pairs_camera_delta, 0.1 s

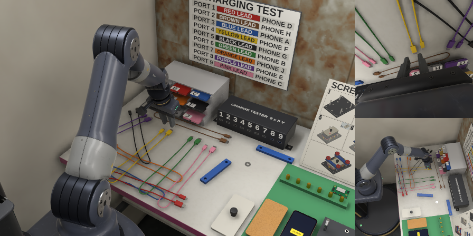R -32 15 1469, 17 63 76, -83 -33 46, 23. Base. Camera 980, -2 -78 -62

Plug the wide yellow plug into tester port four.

position x=+0 y=+0 z=+3 rotation rx=+0.2 ry=-0.1 rz=+0.0 | base forward=+0 left=+0 turn_left=+0.0
